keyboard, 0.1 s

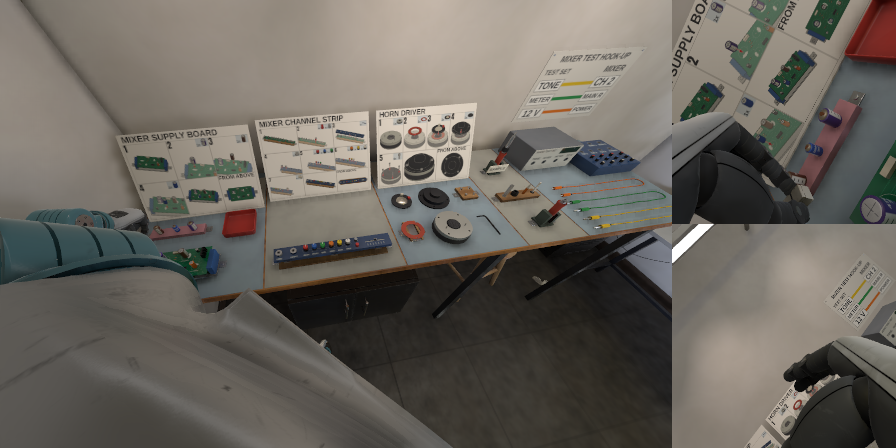R 478 191 83, -82 -10 57, 57 -2 82, 96, tips 15 -12 123, 21 106 124, 4 106 125. L -560 519 386, -27 96 4, -1 4 -100, 1, tips 15 -36 124, 16 -58 126, 6 -44 66. Base. Head 35 50. Camera 640, 0 77 64, 100 0 0

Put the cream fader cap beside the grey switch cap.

L> d26 r9 w8 i1 j1 x1
